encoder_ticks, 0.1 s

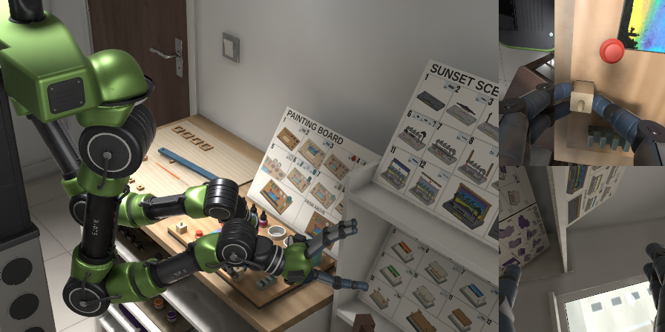R joints 46 -19 141 1 -58 -1, 397 -550 1130, 68 -69 24, -17 17 97, 126, tips 0 -75 146, 12 74 147, -12 74 147. L joints -58 18 92 -29 -90 -128, 392 -192 876, -9 0 -100, 100 0 -9, 17, tips 0 17 145, 12 -17 146, -12 -17 147. Torso joints 621. Base. Camera -433 -1213 1952, 55 66 -51, 77 -64 1
2576,1826,3655,2057,1392,2041,126,0,-75,146,12,74,147,-12,74,147,1391,2257,3100,1718,1020,590,17,0,17,145,12,-17,146,-12,-17,147,621,0,0,2048

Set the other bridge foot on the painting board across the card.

2576,1826,3655,2057,1392,2040,126,0,-75,146,12,74,147,-12,74,147,1391,2254,3090,1718,1032,597,2,0,7,142,12,-10,144,-12,-9,144,621,0,0,2048
